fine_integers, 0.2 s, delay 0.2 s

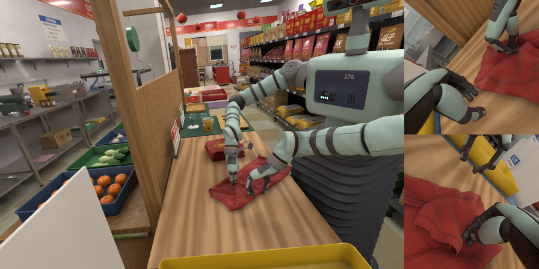R 489 -107 842, 1 0 -100, 63 78 0, 0, tips 12 48 100, 17 37 103, 4 33 100. L 480 32 889, 0 0 -100, -92 39 0, 21, tips 12 -23 104, 18 -56 105, 3 -56 105. Base. Camera 832 457 1333, -34 -86 -37, -91 41 -10
48852,-10706,84163,10399,29573,-17,0,1166,4839,10035,1731,3737,10251,431,3331,10039,48011,3157,88928,-17307,26205,8,2098,1249,-2261,10426,1771,-5622,10484,341,-5615,10490,0,0,0

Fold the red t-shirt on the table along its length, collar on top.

49297,-10899,85765,10659,29488,-3,4016,1269,1352,10417,1853,6477,10548,314,6743,10570,48774,2995,88922,-17305,26214,46,4693,1249,-961,10426,1771,-6922,10484,341,-6915,10490,-5,-5,0
